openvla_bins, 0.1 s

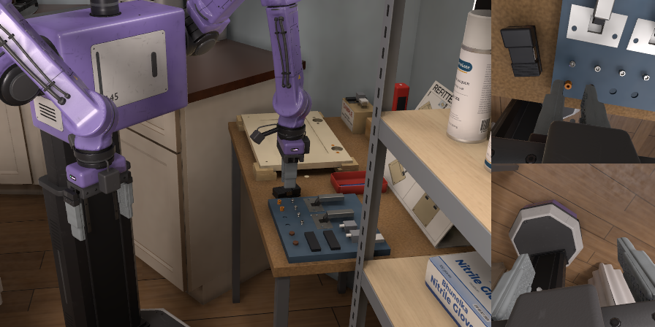R -262 105 1071, -1 90 44, -68 32 -66, 94. L 108 42 1465, -1 89 45, 14 45 -88, 22. Base. Camera 1548, 1 -90 -44

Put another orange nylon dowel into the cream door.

128 128 128 128 128 128 255 126 132 127 128 128 128 60 128 128 128
